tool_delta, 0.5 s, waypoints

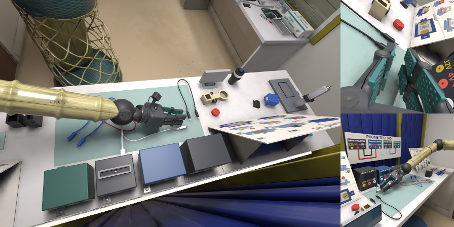R 151 580 284, 92 36 18, 31 -36 -88, 18. Base. Camera 1426, 18 88 45, 98 -20 0

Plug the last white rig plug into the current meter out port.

R487514505497501500500 B500500500
